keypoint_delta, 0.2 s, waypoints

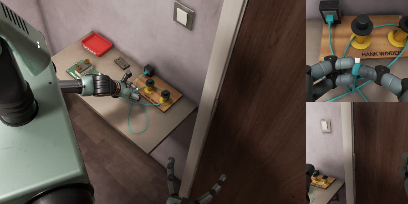R 140 860 390, 38 -7 92, 92 -4 -38, 126, tips 0 -75 146, 12 74 147, -12 74 147. L -45 1135 880, 52 72 46, 66 0 -75, 5, tips 0 11 130, 12 -11 132, -12 -10 129. Base. Camera 1195, 2 81 59, 100 -2 0

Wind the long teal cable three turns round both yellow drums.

L502500499496500503502500496t500485489i500517490m500508495 B500500500
